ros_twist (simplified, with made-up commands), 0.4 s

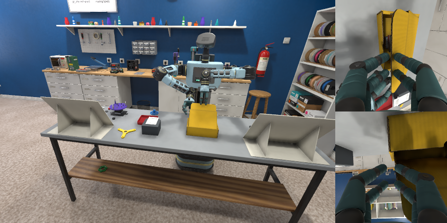R 455 -110 122, 90 -2 -44, 5 100 6, 13, tips 19 -15 131, 19 14 131, -19 14 131, -19 -13 131. L 432 -2 192, 40 0 -92, 92 0 40, 7, tips 18 12 131, 19 -11 130, -19 -11 130, -19 12 130. Base. Camera 1589 -95 637, -90 -14 -42, -16 99 2

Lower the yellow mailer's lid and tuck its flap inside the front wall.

right_twist: {linear: {x: 0.097, y: -0.043, z: 0.075}, angular: {x: 0.62, y: 0.36, z: -0.68}}
right_gripper: {position: 0.001}
right_thumb: {thumb_x: 0.000, thumb_y: 0.018, thumb_z: 0.001}
right_index: {index_x: 0.000, index_y: -0.018, index_z: 0.000}
right_middle: {middle_x: 0.000, middle_y: -0.014, middle_z: 0.000}
right_ring: {ring_x: 0.000, ring_y: 0.015, ring_z: 0.000}
left_twist: {linear: {x: -0.026, y: -0.002, z: -0.038}, angular: {x: 0.01, y: -0.12, z: 0.00}}
left_gripper: {position: 0.010}
left_thumb: {thumb_x: 0.000, thumb_y: 0.003, thumb_z: -0.001}
left_index: {index_x: 0.000, index_y: -0.003, index_z: 0.000}
left_middle: {middle_x: 0.000, middle_y: -0.003, middle_z: 0.000}
left_ring: {ring_x: 0.000, ring_y: 0.000, ring_z: 0.000}
cmd_vel: {linear: {x: 0.000, y: 0.000}, angular: {z: 0.000}}
